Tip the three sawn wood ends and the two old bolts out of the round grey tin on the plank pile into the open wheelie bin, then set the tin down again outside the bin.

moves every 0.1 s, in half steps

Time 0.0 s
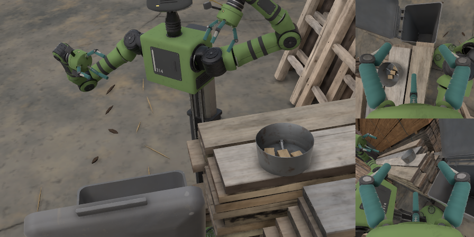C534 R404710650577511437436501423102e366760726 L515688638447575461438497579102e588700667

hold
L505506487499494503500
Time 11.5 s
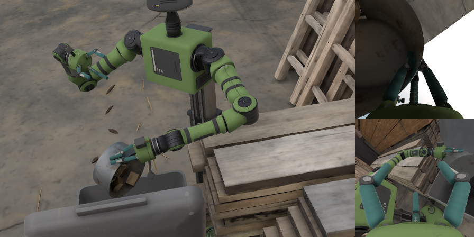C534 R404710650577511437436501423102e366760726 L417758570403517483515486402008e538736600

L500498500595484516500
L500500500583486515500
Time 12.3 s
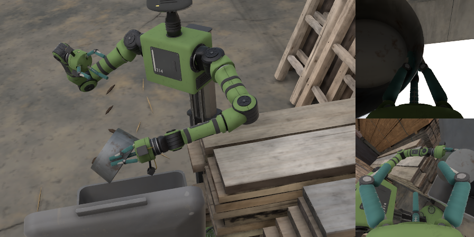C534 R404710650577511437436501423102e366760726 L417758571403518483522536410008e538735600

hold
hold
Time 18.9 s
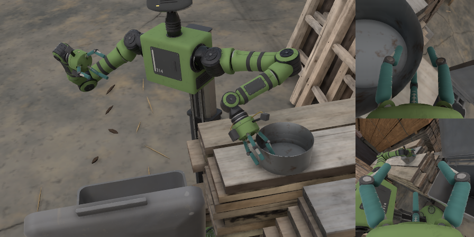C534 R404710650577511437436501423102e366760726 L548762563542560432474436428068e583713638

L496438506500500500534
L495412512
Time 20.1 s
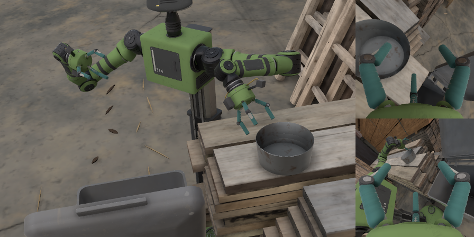C534 R404710650577511437436501423102e366760726 L546732568542560432474436427102e583713638

hold
hold
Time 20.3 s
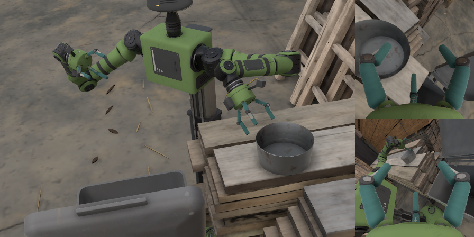C534 R404710650577511437436501423102e366760726 L546732568542560432474436428102e583713638

hold
hold
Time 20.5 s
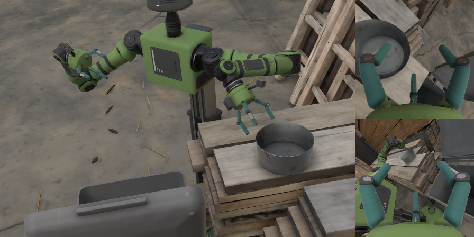C534 R404710650577511437436501423102e366760726 L546732568542560432474436428102e583713638

hold
hold
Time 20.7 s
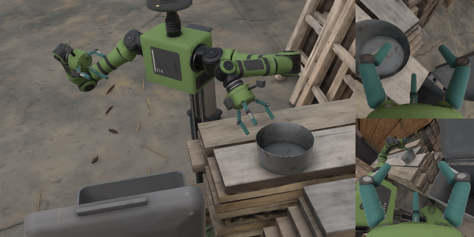C534 R404710650577511437436501423102e366760726 L546732568542560432474436428102e583713638

done
